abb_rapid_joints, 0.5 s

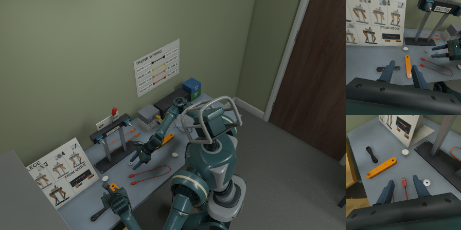R joints 85 19 -96 111 -133 55 58, 453 98 106, 47 52 -71, 74 -67 -1, 50. L joints -2 58 41 127 -90 88 -9, 394 364 243, 66 -41 -63, -54 -84 -1, 45. Torso joints 294. Base. Camera -195 834 1443, 33 -63 -70, -89 -46 -1
T_ROB_R: MoveAbsJ [85.4,18.8,-95.8,110.8,-133.2,55.5,57.9], vmax, fine, tool0;
T_ROB_R: g_MoveTo 50.0;
T_ROB_L: MoveAbsJ [-2.4,57.8,41.3,126.8,-90.1,87.9,-9.2], vmax, fine, tool0;
T_ROB_L: g_MoveTo 44.7;
Set_torso [293.9];
Set_base [0.0,0.0,0.0];

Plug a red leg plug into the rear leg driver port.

T_ROB_R: MoveAbsJ [79.0,17.9,-98.4,109.2,-141.8,53.6,59.7], vmax, fine, tool0;
T_ROB_R: g_MoveTo 61.7;
Set_base [0.1,0.1,0.0];
